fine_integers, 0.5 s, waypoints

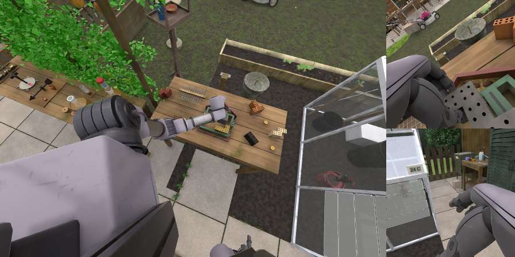R 355 -331 221, 67 5 -74, 22 -97 13, 96, tips 15 -12 123, 26 105 124, 5 106 125, -16 106 122, -40 102 103. L 513 442 143, 4 -6 -100, -66 -75 2, 25, tips 15 -26 124, 22 -66 126, 5 -66 125, -12 -43 55, -28 -40 50. Base. Head 72 69. Camera 178 53 954, 11 34 -93, 95 -32 0
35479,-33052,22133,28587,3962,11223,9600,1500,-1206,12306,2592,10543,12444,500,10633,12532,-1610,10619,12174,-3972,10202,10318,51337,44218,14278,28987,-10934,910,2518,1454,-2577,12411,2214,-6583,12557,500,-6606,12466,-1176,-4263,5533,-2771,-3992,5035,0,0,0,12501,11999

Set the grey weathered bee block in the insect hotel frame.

35493,-33044,22138,28588,3959,11226,9600,1499,-1201,12307,2592,10539,12445,500,10631,12533,-1610,10615,12175,-3972,10200,10320,51434,44237,10805,28933,-11063,913,1060,1783,-5366,11423,2115,-4995,12057,500,-5420,11993,-1166,-4267,5525,-2749,-3999,5028,-6,2,0,12479,11999
